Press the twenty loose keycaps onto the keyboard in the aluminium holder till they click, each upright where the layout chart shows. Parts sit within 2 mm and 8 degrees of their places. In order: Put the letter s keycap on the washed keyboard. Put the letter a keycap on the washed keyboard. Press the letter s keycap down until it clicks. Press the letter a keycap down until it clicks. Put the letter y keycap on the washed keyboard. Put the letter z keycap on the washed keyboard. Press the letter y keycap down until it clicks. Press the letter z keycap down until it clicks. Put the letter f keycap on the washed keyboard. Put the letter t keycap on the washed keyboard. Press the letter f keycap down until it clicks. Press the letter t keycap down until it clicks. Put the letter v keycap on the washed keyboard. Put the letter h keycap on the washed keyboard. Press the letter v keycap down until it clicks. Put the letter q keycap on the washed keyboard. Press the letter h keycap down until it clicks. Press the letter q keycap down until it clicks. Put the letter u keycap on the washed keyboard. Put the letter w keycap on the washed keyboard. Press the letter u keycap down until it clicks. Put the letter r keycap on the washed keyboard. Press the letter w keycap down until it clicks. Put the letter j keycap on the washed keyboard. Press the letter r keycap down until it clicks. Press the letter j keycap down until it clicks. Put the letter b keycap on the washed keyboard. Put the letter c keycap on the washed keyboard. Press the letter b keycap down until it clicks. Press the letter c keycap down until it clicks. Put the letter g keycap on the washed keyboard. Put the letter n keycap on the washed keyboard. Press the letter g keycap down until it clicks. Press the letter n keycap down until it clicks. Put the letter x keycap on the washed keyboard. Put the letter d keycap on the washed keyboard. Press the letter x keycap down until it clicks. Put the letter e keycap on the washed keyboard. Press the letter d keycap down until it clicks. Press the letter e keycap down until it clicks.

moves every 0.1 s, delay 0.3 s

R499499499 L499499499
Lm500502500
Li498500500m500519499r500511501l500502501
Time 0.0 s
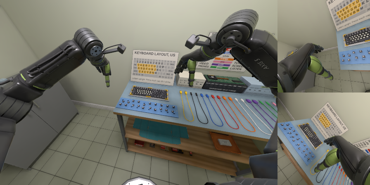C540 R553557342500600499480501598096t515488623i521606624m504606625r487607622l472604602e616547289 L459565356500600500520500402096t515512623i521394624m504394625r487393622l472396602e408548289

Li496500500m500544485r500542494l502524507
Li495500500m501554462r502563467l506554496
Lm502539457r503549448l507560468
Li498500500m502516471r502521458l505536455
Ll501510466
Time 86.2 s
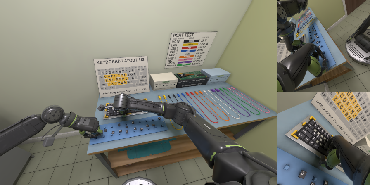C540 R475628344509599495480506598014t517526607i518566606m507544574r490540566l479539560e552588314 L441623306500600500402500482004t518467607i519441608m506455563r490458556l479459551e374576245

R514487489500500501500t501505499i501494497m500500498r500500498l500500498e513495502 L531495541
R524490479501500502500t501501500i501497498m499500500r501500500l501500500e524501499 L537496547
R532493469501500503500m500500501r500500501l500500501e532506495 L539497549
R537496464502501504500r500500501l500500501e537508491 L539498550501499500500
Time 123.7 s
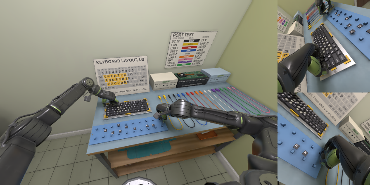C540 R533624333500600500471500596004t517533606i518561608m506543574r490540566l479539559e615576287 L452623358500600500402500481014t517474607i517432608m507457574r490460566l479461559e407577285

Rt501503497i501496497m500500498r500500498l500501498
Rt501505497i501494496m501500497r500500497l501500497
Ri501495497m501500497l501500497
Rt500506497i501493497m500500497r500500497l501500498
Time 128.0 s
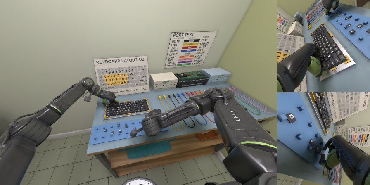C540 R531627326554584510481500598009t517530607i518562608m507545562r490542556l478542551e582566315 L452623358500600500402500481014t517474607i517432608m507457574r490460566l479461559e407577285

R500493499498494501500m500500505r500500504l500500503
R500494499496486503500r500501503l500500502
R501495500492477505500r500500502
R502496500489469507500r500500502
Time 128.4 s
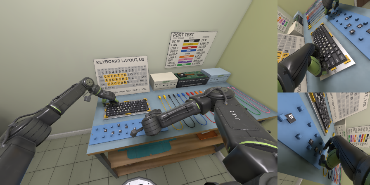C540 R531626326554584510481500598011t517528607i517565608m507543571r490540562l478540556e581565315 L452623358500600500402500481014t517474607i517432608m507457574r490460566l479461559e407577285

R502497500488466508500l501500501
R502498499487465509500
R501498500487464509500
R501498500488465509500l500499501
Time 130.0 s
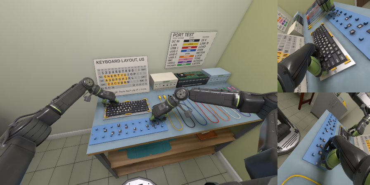C540 R529625326500600500402500482012t517528607i518566608m507543574r490540566l479539560e612556294 L452623358500600500402500481014t517474607i517432608m507457574r490460566l479461559e407577285

hold
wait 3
R500500499500506500500 L504496490t500499499i500502499
R500501499500512500500 L510494479t500496498i501504498m500500498r500500498l500500499
R499501499500511500500 L515494468t500499500i500501500m499500500r499500500l500500501e479503485
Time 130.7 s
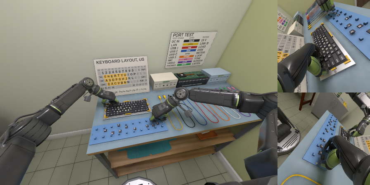C540 R529625326500600500402500481012t517528607i518566608m507543574r490540566l479539560e612556294 L452623358500600500402500481014t517474607i517432608m507457574r490460566l479461559e407577285

R499500499500506500500 L520495460t500497499i500503499m500500499r500500499l500500499e478503483
R499499499501503500500 L522497456t500501501i500500501m500500501r500500501l500500501e480505482
L522499457t500501501i500499501e484505484
R500499499500500500500 L519501461
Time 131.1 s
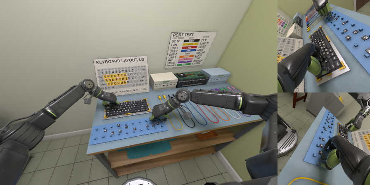C540 R529625326500600500400500493012t517528607i518566608m507543574r490540566l479539560e614556292 L456621350500600500402500481010t517471606i518435607m506457573r490460565l479461559e401578281

L516503467
L512503475
L509503483
L505502490
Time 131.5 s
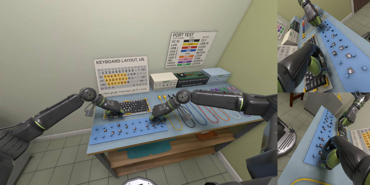C540 R529626327500600500400500496012t517528607i518566608m507543574r490540566l479539560e614556292 L465621332500600501402500481011t517472607i518434608m506457574r490460566l478461560e393580274

hold
L500500498
hold
hold
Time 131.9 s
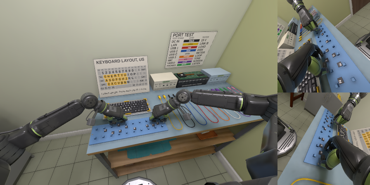C540 R529626327500600500400500496012t517528607i518566608m507543574r490540566l479539560e614556292 L470623324500600500402500481011t517472607i518434608m506457574r490460566l478461560e392582271

hold
R500503500500501500500
R500508500
R500509499500501500500
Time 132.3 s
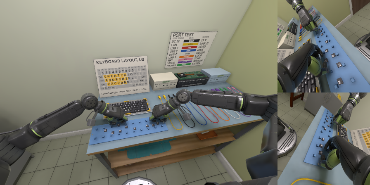C540 R529626327500600500400500496012t517528607i518566608m507543574r490540566l479539560e614556292 L470623324500600500402500481011t517472607i518434608m506457574r490460566l478461560e392582271

R500506499t500505500i500495500
R500503500
R500501499i500495500
Rt500502500i500495500
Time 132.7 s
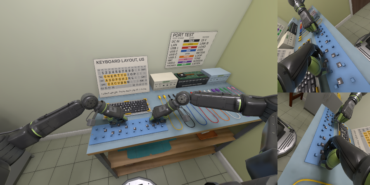C540 R529629327500600500400500497011t517528607i518565608m507543574r490540566l479539560e614557292 L470623324500600500402500481011t517472607i518434608m506457574r490460566l478461560e392582271

Ri501495500
R499499499t500499500i500499500
Rt500500498i500498498l500500499e498495503
Rt501503497i501497497m500500498r500500497l500500498
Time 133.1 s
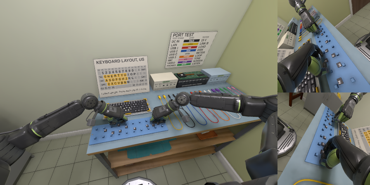C540 R530630327500600500400500497004t517533607i518559608m507543574r490540566l479539560e614557292 L470623324500600500402500481011t517472607i518434608m506457574r490460566l478461560e392582271

Rt501505497i501495497m500500497l501500497
R499498499m500500497r500500497
R500496499t500505498i501493497m500500497r500500497l501501497
R500493499m500500497
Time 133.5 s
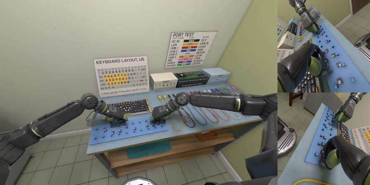C540 R530630327500600500400500497004t518533606i518559608m507543573r490540564l479539558e613556293 L470623324500600500402500481011t517472607i518434608m506457574r490460566l478461560e392582271

R499491499m500500497r500500497l500500498
R499489499m500500497r500500497l500500498
R500489499
R500491499m500500497r499501497l500501498
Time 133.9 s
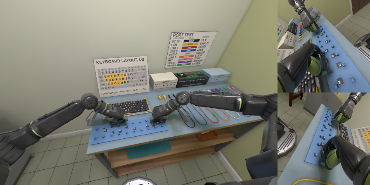C540 R529628327500600500400500497003t518533607i518559608m507543569r491540561l479540555e614556292 L470623324500600500402500482011t517472607i518434608m506457574r490460566l478461560e392582271

R499494500
R496495505
R492495511500499500500m500501498r500501499l500501499
R486495518500497500500
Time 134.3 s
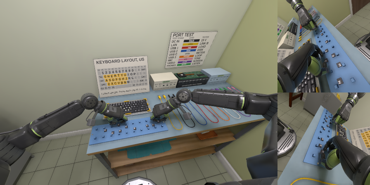C540 R529624327500600500400500497003t518533607i518559608m507543565r490541558l479540552e614555292 L470623324500600500402500481011t517472607i518434608m506457574r490460566l478461560e392582271

R481496522500497499500
R477496524500497499500t499505497m500501500r500502499
R473497524501497500500
R467498522501497500500
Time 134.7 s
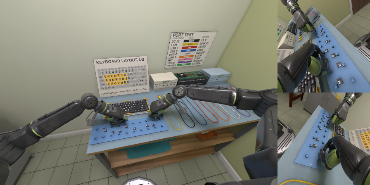C540 R525623333500600500400500494004t518533607i518559608m507544563r490542556l478541551e610555296 L470623324500600500402500481011t517472607i518434608m506457574r490460566l478461560e391582271

R462498522501496500500e460501527
R456498521500496500500e457501524
R450499519500497500500e451504523
R444501518501497500500e446506520
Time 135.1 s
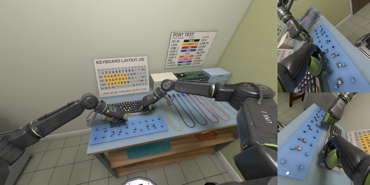C540 R512622344500600500401500489004t518533607i518559608m507545563r490543556l478541551e598556307 L470623324500600500402500482011t517472607i518434608m506457574r490460566l478461560e392582271

R441502517501497500500e441508516
R444502514501498501500e441510512
R450501511501498501500e445508506
R463502508501498500500
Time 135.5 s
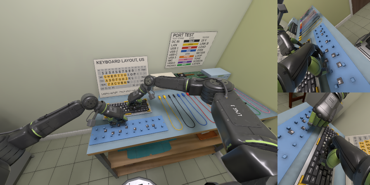C540 R490623353501600500401501484004t518533607i518559608m507545563r490543556l478541551e576557317 L470624324500600500402500481011t517472607i518434608m506457574r490460566l478461560e392581271

R475502506
R487503503
R495501501
hold
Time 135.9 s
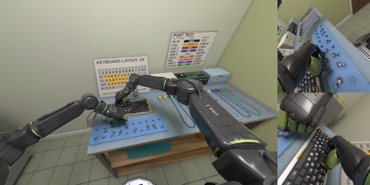C540 R470624358500600500402500481004t517533607i518559608m507545563r490543556l478541551e553561320 L470624324500600500402500481011t517472607i518434608m506457574r490460566l478461560e392582271

hold
hold
hold
hold
R502499499
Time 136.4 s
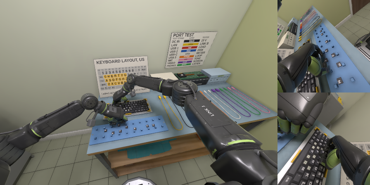C540 R467625359500600500402500481004t517533607i518559608m507545563r490543556l478541551e548562320 L470624324500600500402500482011t517472607i518434608m506457574r490460566l478461560e392582271

hold
hold
hold
hold
hold
R501498499
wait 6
R500502500500502500500 L501503499
R500505501500503500500 L501506500500501500500
R500505500500502500500 L501507500
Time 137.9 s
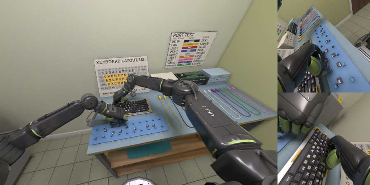C540 R468625359500600500402500481004t517533607i518559608m507545563r490543556l478541551e548562320 L470624324500600500402500481011t517472607i518434608m506457574r490460566l478461560e392582271

R501503499t500504498i501494498 L501505499t500495500i500505500
R501502499t500501499i500498499 L501503499
Rt500499500i500501500 L500501499i500505500
Rt500496501i500504499 L500500499t500498500i501505500
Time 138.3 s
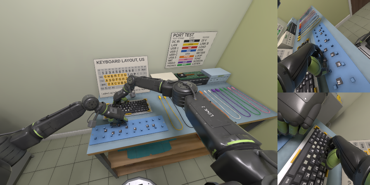C540 R467627359500600500401500484004t517533607i518559608m507545563r490543556l478541551e548563320 L470626324500600500402500482011t517472607i518434608m506457574r490460566l478461560e393583271

Rt500494502i499506500 Li501505500
R500496498t500494501i499508500m500499505r500498504l500500503 Lt500502499i500501499
R500494499t500497499m500499506l500499503 Lt500500498i500502498r500500499l500500499
Rm500500506r500498506l501498506 Lt501497498i501504497m500500497r500500497l501500497
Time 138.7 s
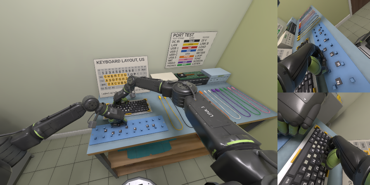C540 R468628359500600500401500484008t517530607i518561608m507545563r490543556l478541551e548563320 L470627324500600500402500482003t517467607i518440608m506457574r490460566l478461560e393583270

R501498499m500500506 Lt501496498i501505497
Rr500500504l500500503 Lt500494498i501507497m500500497r500500497l501499497
Rm500499503r500500502l500500502 Lm500500497r500500497
Rr500500502 Lm500500497l500500498
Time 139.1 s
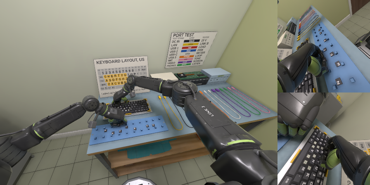C540 R467626359500600500401500484015t517526607i517568608m507544570r490541561l479540556e548563320 L470627324500600500402500482004t518468606i519441608m506457572r490460564l479461558e393584271

Rr500500502 Lm500500497r500500497l500500498
R500499498502507500500l500500501
R499500496506518500500m499500501e517481502 Lm500500497r500499497l500499498
R500501496507521501500
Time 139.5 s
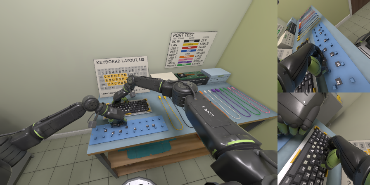C540 R467626359500600500401500484015t517526607i517568608m507543574r490541565l479539559e548563320 L470627324500600500402500482003t517467607i518441608m507457568r490460561l479460555e393583271

R500501497504514502500r500499500 Lm500500497r500499498l500499498
R499502498501506501500
R498501499500502500500
R498499499 Lm500499499r500499499l500499499
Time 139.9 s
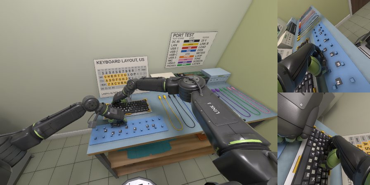C540 R467627358501600507400500507015t517526607i517568608m506543574r490541566l478539560e553557321 L470627324500600500402500482003t517467607i518441608m507457565r490459558l478459553e392584271

R499499499500499500500
R499499499500496500500
R500499498500492500500 Lm500499499r499499499
R501499498500490500500
